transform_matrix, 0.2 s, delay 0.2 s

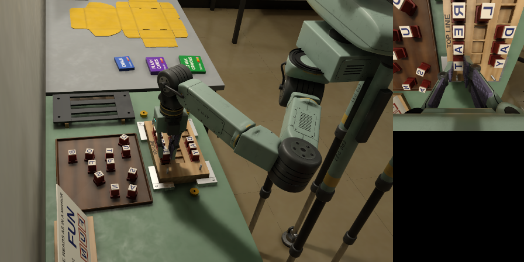R 617 9 73, 0 0 -100, -100 1 0, 20. Base. Camera 881 838 879, -30 -71 -63, -95 28 14
matrix: -0.012 -1.000 0.001 0.617 -1.000 0.012 0.002 0.009 -0.002 -0.001 -1.000 0.073; gripper: 0.020
base: 0.000 0.000 0.000

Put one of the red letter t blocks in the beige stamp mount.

matrix: -0.012 -1.000 0.001 0.617 -1.000 0.012 0.002 0.009 -0.002 -0.001 -1.000 0.063; gripper: 0.012
